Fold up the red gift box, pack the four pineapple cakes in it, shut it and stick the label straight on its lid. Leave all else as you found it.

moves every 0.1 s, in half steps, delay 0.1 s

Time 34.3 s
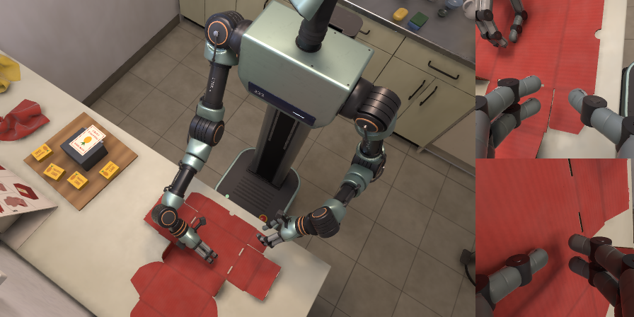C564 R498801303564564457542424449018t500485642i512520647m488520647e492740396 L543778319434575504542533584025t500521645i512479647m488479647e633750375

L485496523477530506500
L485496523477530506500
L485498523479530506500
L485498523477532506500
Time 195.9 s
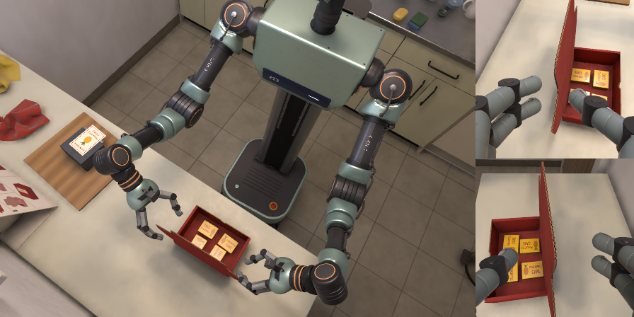C564 R466729315555566448439488421068t500457646i512542647m488542647e476722405 L520729283428566522538512592025t500522645i512480647m488480647e598722336

hold
hold
hold
R504498501
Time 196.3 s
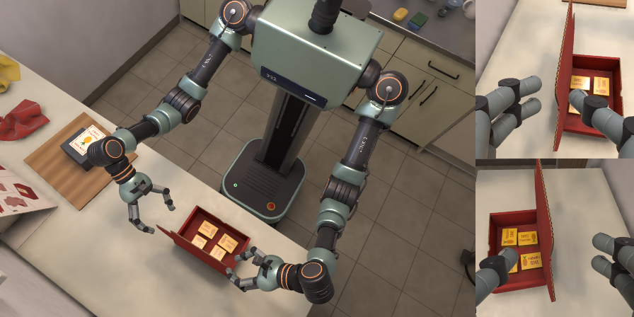C564 R462729317553566447437488423068t500457646i512542647m488542647e473722408 L516729284428566523541512591025t500522645i512480647m488480647e593722335

hold
hold
hold
hold
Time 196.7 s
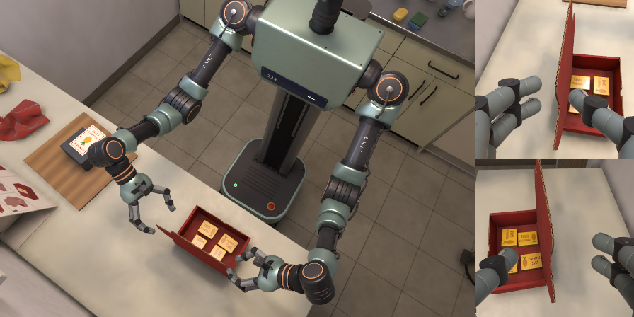C564 R462729317553566447437488423068t500457646i512542647m488542647e473722408 L516729284428566523540512591025t500522645i512480647m488480647e593722335

R504498499t500501500i500499500m500499500 L501500502
R514508490t500509500i500491500m500491500 L489512507
R524520476t500512500i500488500m500488500 L478524510
R530526471501498498500t500512500i500488500m500488500 L471530514502502499500
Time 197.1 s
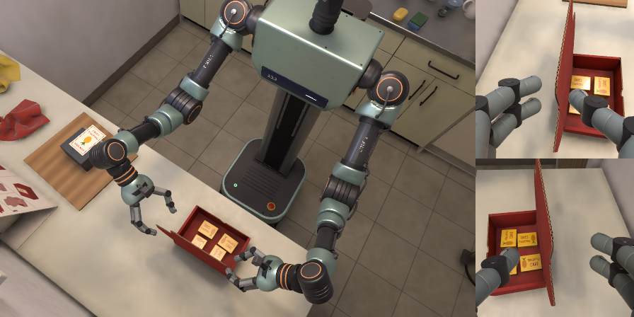C564 R464730315553566447437488423061t500461646i512538647m488539647e474722408 L514731284428566523540512591025t500522645i512480647m488480647e592722335

R528526475502498499500t500512500i500488500m500488500 L473528513
R529526480t500512500i500488500m500488500 L473526515502502499500
R531528482502498501500t500504499i500497499m500497499 L474526517502502499500
R530528484502498499500t500512496i500491497m500491497 L475524520
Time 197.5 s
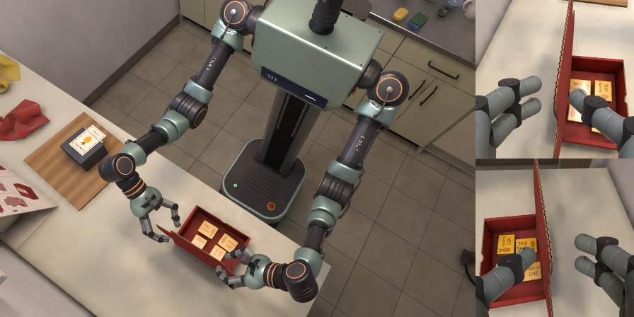C564 R470736310554566448438490422032t500476646i512524647m488524647e479722404 L508737287429566526542510590025t500522645i512480647m488480647e588723338

R527526485502498499500t500503499i500498499m500498499 L478524518501502498500
R517516493t500511497i500492498m500492498 L486514510
Rt500498502i500500502m500500502 L494504505
R501498502t500502500i500498500m500498500
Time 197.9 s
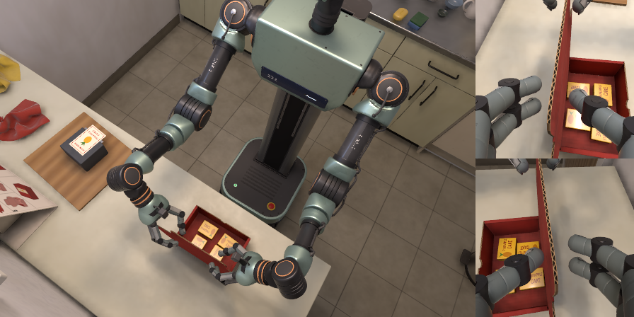C564 R474741307556567450439492421019t500483643i512519645m488519645e482722402 L504741289430566527543509590025t500522645i512480647m488480647e585723340

Rt500509497i500493498m500493498
Rt500497501i500501501m500500501
hold
Rt500499503i500499502m500499502 Lt500496501i500505500m500506500
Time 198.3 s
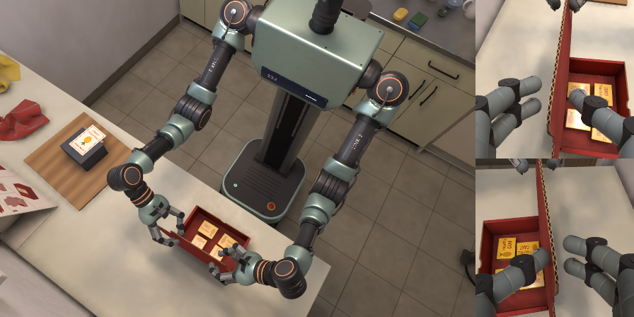C564 R474741307556567450439492421014t500485644i512517645m488517645e482722402 L504741289430566527543509590025t500522645i512480647m488480647e585723340

Rt500502501
Rt500504500i500495500m500495500 Lt500496500i500505500m500506500
Rt500505500i500495500m500495500 Lt500494500i500505500m500506500
Rt500505500i500495500m500495500 Lt500494500i500505500m500506500
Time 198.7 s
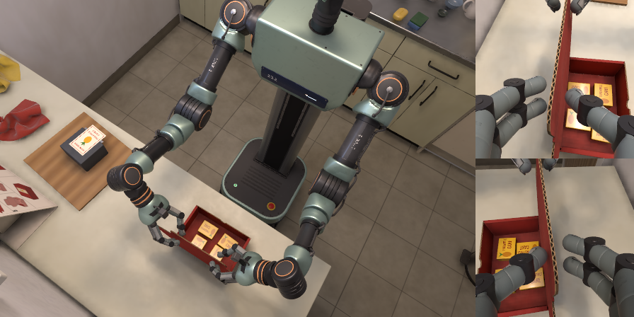C564 R474741307556567450439492421013t500485645i512515647m488515647e482722402 L504741289430567527543509590016t500518646i512485647m488486647e585723340

Rt500505500i500495500m500495500 Li500505500m500506500
Rt500505500i500495500m500495500 Lt500495500i500505500m500506500
Rt500501500i500495500m500495500 Lt500494500i500505500m500503500
Rt500499500i500495500m500495500 Li500505500m500501499
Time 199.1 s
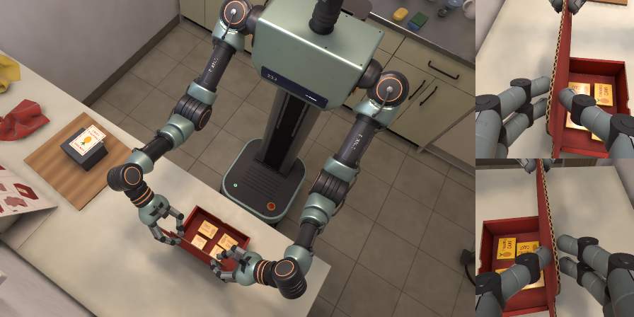C564 R474741307556567450439492421003t500489646i512509647m488509647e482722402 L504741289430567527543509590004t500511646i512490647m488491648e585723340

Rt500503499i500498499m500498499 Lt500495500i500506500
Rt500513494i500493496m500493496 Lt500492496i500507497m500509497
Rt500522489i500487493m500487493 Lt500483490i500513493m500516493
Rt500525486i500484491m500483491 Lt500477485i500519489m500521490
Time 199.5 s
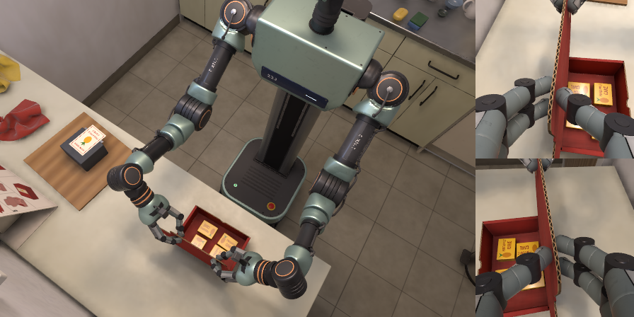C564 R474741307556567450439492421000t500491645i512507646m488507646e482722402 L504741289430566527543509590000t500508646i512492647m488493647e585723340

Rt500523487 Lt500478486m500519490
Ri500483491 Lt500478487m500519491
hold
R503498509490496505500 L508498509492502506500
R512502522474492517500 L514504521474508515500
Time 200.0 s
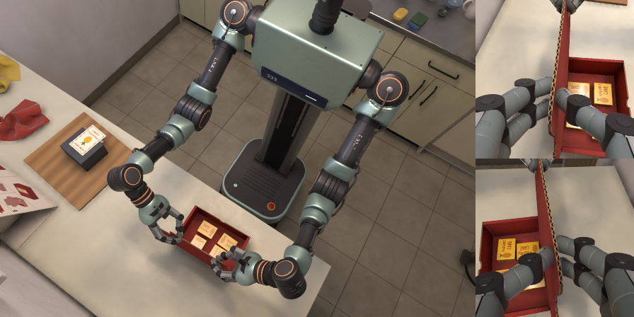C564 R474741307556567450439491421000t500492645i512507646m488506646e482722402 L504741289430566527543509590000t500507645i512493646m488494646e585723340

R517508532463488526500 L520508531460514521500
R519510533460486529500 L521510534456516522500
R517516528462484530500 L518516529454514520500
R515520526461484532500 L516520524452514519500i500520490
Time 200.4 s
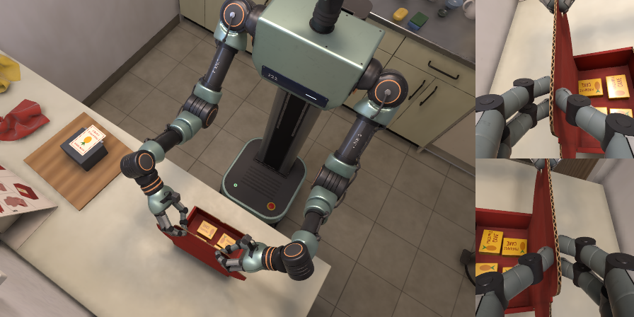C564 R477742312549561438451461422000t500492645i512508646m488505646e487733410 L507742295423561516547539579000t500507645i512492647m488495646e590733348

R514524523462486534500 L514524521453514517500
R513528521464488537500 L514528521453514517500
R511530518466490538500 L513530519451512516500
R510530516466490538500 L512532514452510515500
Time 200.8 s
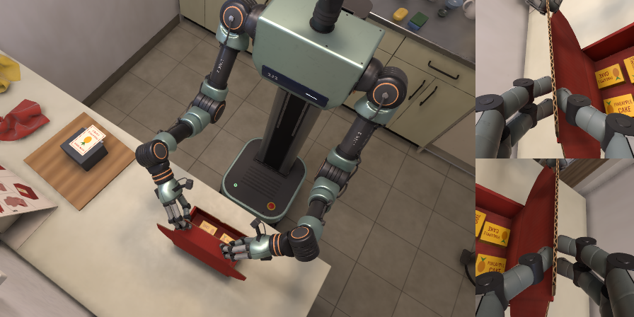C564 R480745317541554426471431434000t500493645i512507645m488506646e494742421 L510745299416554503546569556000t500507645i512492646m488495646e597743358

R509530513466492538500 L509532511450508512500
R507532511466494538500 L509532511450506512500
R506532508466496538500 L508532509450504514500
R505532506464498537500 L506532506451502516500
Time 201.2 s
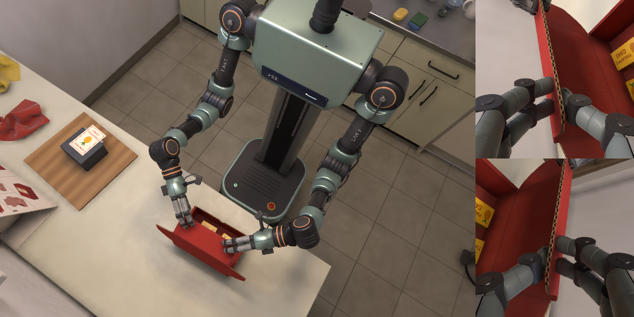C564 R481750319532543416495412453000t500492645i512507645m488506646e501749431 L511750302410543490540588526000t500508645i512493646m488494646e603749370

R503532503464500537500 L505534504451500516500
R504532501464500537500 L504532501451500516500
R502526501470500529500 L502526501461500511500
R502518501485500516500i500484493 L502518499479500506500
